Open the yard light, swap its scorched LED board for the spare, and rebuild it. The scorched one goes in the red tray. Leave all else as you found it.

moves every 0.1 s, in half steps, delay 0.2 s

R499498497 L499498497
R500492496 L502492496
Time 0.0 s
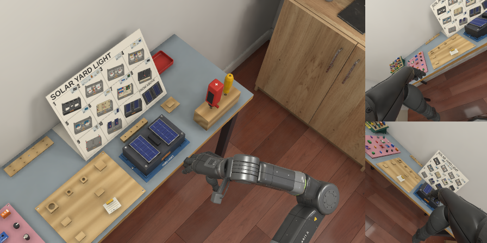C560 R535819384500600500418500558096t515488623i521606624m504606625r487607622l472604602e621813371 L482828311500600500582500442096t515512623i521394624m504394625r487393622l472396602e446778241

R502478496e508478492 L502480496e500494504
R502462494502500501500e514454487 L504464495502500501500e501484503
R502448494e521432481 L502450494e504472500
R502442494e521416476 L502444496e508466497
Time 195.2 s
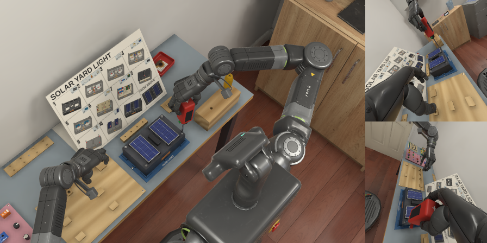C560 R522821448498600497406497465035t509519624i524567625m508571625r490544556l478542551e621782473 L453840398507599512449514415064t515492624i524414625m506414625r490460566l478461560e437796297

Rt514549478i496478492
R502510504
R502510504501502501500
R502506504501488501500t515549478m497476489
R502504504501472501500
R499502504501464501500
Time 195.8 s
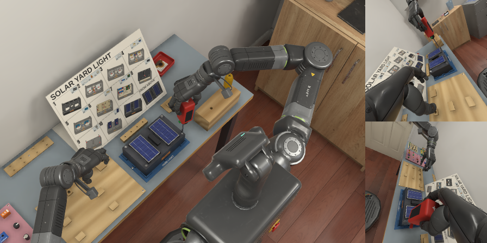C560 R523821448497600497406497465035t510519624i525567625m508571625r490544556l478542550e621782473 L453840398507599512449514415064t515492624i524414625m506414625r490460566l478461560e437796297

R499500504500462500500e478494506
R499498501500462500500
R500496500500462500500i497475491m501479491
R500494497501460501500
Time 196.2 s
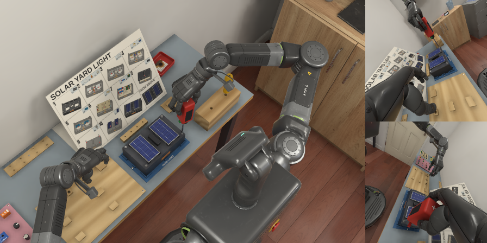C560 R522821449498600497418496443036t517519624i523570625m504569624r490544556l478542550e618782474 L453840399507599512449514415064t515492624i524414625m506414625r490460566l478461560e437796297

R500492497501462501500t502550478i498474491
R501492499500476500500
R501494499t500549478
hold
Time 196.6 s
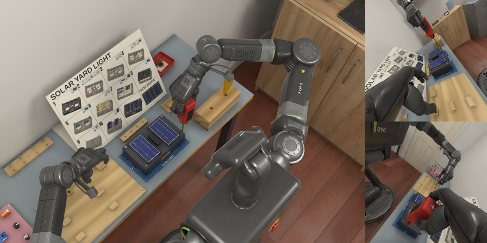C560 R522820449498600497437497423035t522519624i523570625m505567624r490544556l478542550e612782476 L453840399507599512449514415064t515492624i524414625m506414625r490460566l478461560e437796297

hold
hold
Rt501549478
R503496497
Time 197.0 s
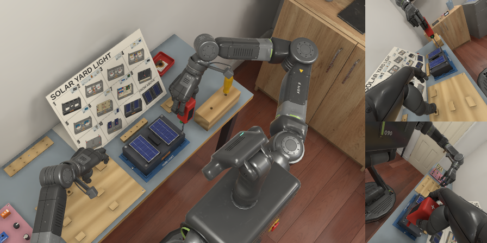C560 R522820449499600497440496420035t520519624i524570625m506568625r490544556l478542550e611782476 L453840399507599512449514415064t515492624i524414625m506414625r490460566l478461560e437796297

hold
hold
hold
R498472496500502500500t502549478
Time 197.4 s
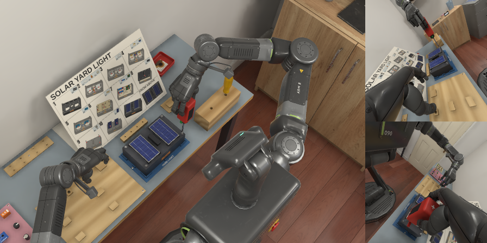C560 R522820449499600497440496420035t517519624i524570625m506569625r490544556l478542550e611782476 L453840399507599512449514415064t515492624i524414625m506414625r490460566l478461560e437796297

R494450489500506500500
R475456468500518500500
R456478447501530499500e470474502
R445490436501536499500t507548479i496475491m499476490e462468502
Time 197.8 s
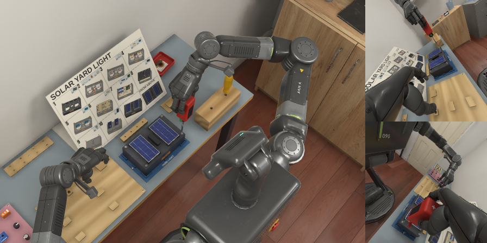C560 R522815448498600496438496421036t514520624i524570625m506570625r490544556l478542550e611780476 L453840399507599512449514415064t515492624i524414625m506414625r490460566l478461560e437796297

R443494435500538500500e456464500
R442498433500538500500e449462498
R443498435501538501500e442458494
R445496436501538501500e436450489
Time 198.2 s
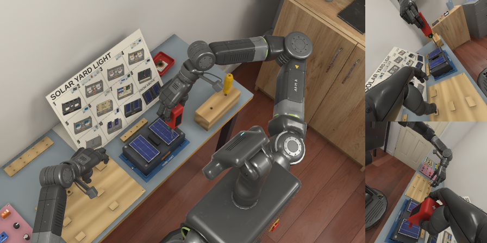C560 R511813437499600497421497438036t512520624i523570625m506571625r490544556l478542550e603774477 L453840399507599512449514415064t515492624i524414625m506414625r490460566l478461560e437796297

R445496436500540503500e430442480
R448498439499536501500e429444476
R455502446500532500500
R470514465501522501500
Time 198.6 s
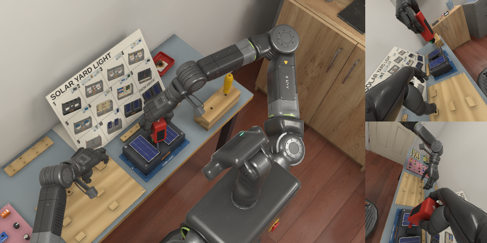C560 R499813424498600498407498462036t513520624i523570625m505571625r490544556l478542550e589764474 L453840399507599512449514415064t515492624i524414625m506414625r490460566l478461560e437796297

R484526482501512501500
R497520494
hold
Rt508548479m500476489
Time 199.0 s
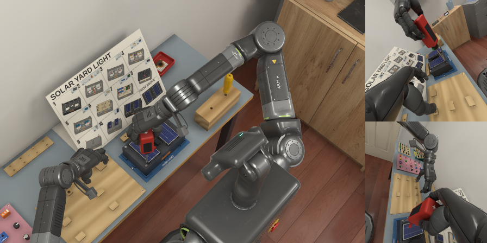C560 R491817416498600499402498478036t513520624i523570625m505570625r490544556l478542550e578758471 L453840398507599512449514415064t515492624i524414625m506414625r490460566l478461560e437796297

hold
hold
R503498500
hold
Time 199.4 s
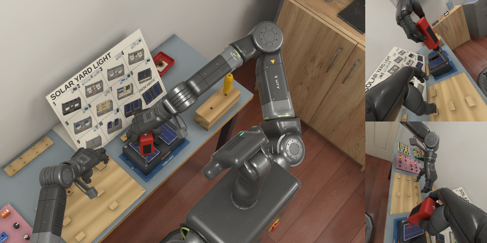C560 R491818416498600499402498478036t513520624i523570625m506570625r490544556l478542550e577758471 L453840398507599512449514415064t515492624i524414625m506414625r490460566l478461560e437796297

hold
hold
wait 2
R504496501
hold
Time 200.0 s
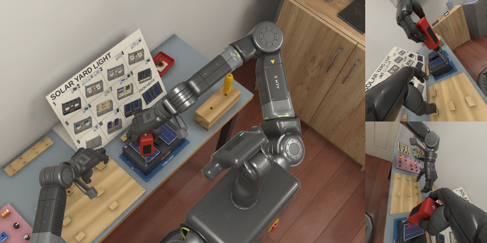C560 R491818416498600499402498478036t514520624i523570625m506570625r490544556l478542550e577758471 L453840398507599512449514415064t515492624i524414625m506414625r490460566l478461560e437796297

hold
hold
R497500497
R491504497
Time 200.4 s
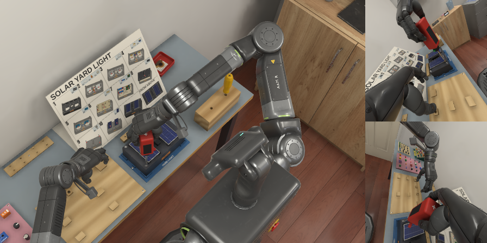C560 R491818416498600499402498478036t514520624i523570625m506570625r490544556l478542550e577758471 L453840398507599512449514415064t515492624i524414625m506414625r490460566l478461560e437796297

R493504499t508548479
hold
R503500500
R506500500
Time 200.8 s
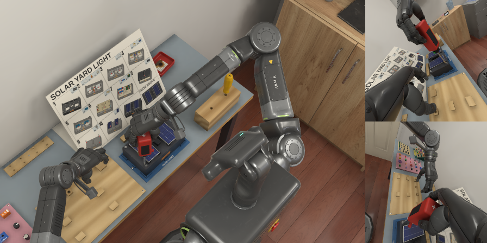C560 R490819416498600499402498478036t514520624i523570625m506570625r490544556l478542550e576759471 L453840398507599512449514415064t515492624i524414625m506414625r490460566l478461560e437796297

R504502501
R503502500
R501504499
R501502499
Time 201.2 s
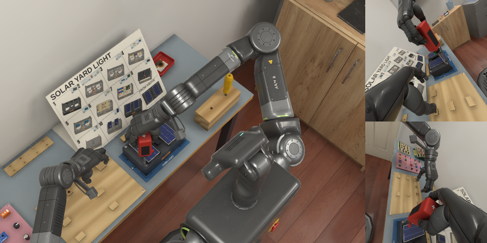C560 R490820416498600499402498478036t515520624i523570625m506570625r490544556l478542550e576759471 L453840398507599512449514415064t515492624i524414625m506414625r490460566l478461560e437796297

R503500500
hold
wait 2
R503502500
R503506500
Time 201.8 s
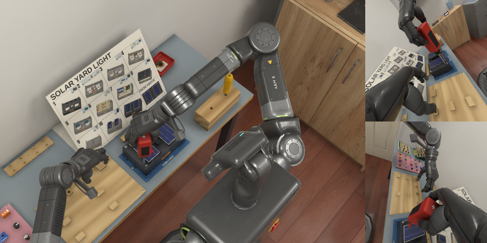C560 R490821416498600499402497478036t515520624i523570625m506570625r490544556l478542550e575760471 L453840398507599512449514415064t515492624i524414625m506414625r490460566l478461560e437796297

R503508500
R503510500
hold
R504510501
hold
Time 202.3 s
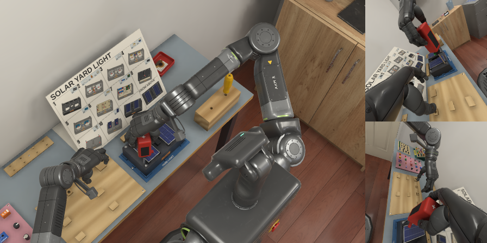C560 R490821416497600499402497478036t515520624i523570625m506570625r490544556l478542550e575760471 L453840398507599512449514415064t515492624i524414625m506414625r490460566l478461560e437796297

hold
hold
R503512500
hold
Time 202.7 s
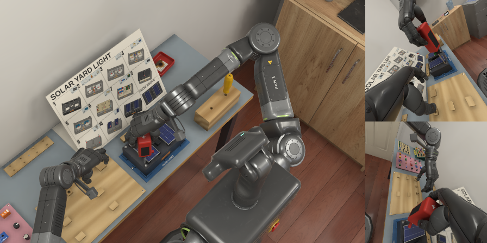C560 R490821416497600499402497478036t515520624i523570625m506570625r490544556l478542550e575760471 L453840398507599512449514415064t515492624i524414625m506414625r490460566l478461560e437796297

hold
hold
Rt505548479m499477490
hold
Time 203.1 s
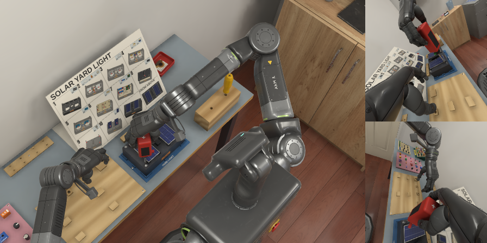C560 R490821415498600499402498478036t515520624i523570625m506570625r490544556l478542550e575760471 L453840398507599512449514415064t515492624i524414625m506414625r490460566l478461560e437796297

hold
hold
R501514501
hold
